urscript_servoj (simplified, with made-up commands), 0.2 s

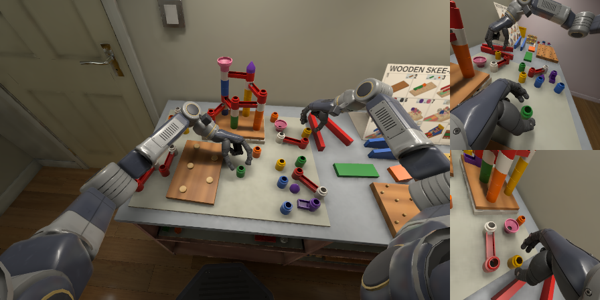R joints 54 72 -71 56 85 -64 -36, 625 -373 898, 0 0 -100, 86 50 0, 42, tips 15 18 124, 24 75 125, 7 75 125, -10 40 66, -22 39 60. L joints 8 58 -59 49 104 -83 -24, 460 -74 886, -70 -25 -67, -35 94 1, 44, tips 14 -17 124, 23 -76 126, 6 -76 125, -10 -40 66, -21 -39 60. Torso joints 553. Base. Camera 110 -5 1408, 62 -3 -78, -5 -100 0
right: servoj([0.9367, 1.2532, -1.2358, 0.9729, 1.4873, -1.1109, -0.6359])
right: rq_move(144)
right: set_thumb([0.015, 0.018, 0.124])
right: set_index([0.024, 0.075, 0.125])
right: set_middle([0.007, 0.075, 0.125])
right: set_ring([-0.010, 0.040, 0.066])
right: set_little([-0.022, 0.039, 0.060])
left: servoj([0.1403, 1.0198, -1.0358, 0.8500, 1.8206, -1.4441, -0.4257])
left: rq_move(139)
left: set_thumb([0.014, -0.017, 0.124])
left: set_index([0.023, -0.076, 0.126])
left: set_middle([0.006, -0.076, 0.125])
left: set_ring([-0.010, -0.040, 0.066])
left: set_little([-0.021, -0.039, 0.060])
set_torso([0.553])
set_base([0.000, 0.000, 0.0000])

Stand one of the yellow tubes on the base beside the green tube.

right: rq_move(142)
right: set_ring([-0.011, 0.040, 0.066])
right: set_little([-0.021, 0.039, 0.060])
left: servoj([0.1409, 1.0212, -1.0344, 0.8530, 1.8213, -1.4462, -0.4219])
left: set_thumb([0.015, -0.017, 0.124])
